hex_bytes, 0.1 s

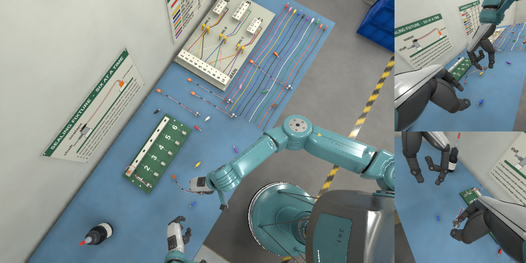R 24 976 -34, 20 95 -24, -96 24 14, 9, tips 16 30 124, 16 63 126, 6 45 63. L -43 949 -152, 31 94 17, 48 0 -88, 14, tips 15 -27 124, 15 -67 126, 6 -43 74. Base. Camera 1139, 0 98 20, 100 0 0

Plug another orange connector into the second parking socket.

8277DB7A481D8AC781FFF7FA8128018037EF7F78008008007FD800807800800800DB2800800800800800800800800800800800800
